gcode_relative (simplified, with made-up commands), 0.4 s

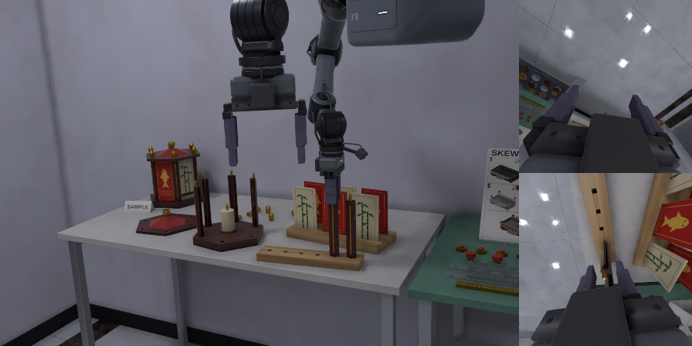R 76 -251 200, 0 0 -100, -61 -79 0, 38. L 440 330 462, 0 0 -100, 94 -34 0, 94. Base. Camera 681 1125 628, -27 -94 -23, -96 29 -5

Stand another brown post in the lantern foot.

T1 G91 G1 X1.1 Y0.1 Z-19.8 A0.2 B-0.2 C0.0 S37.9
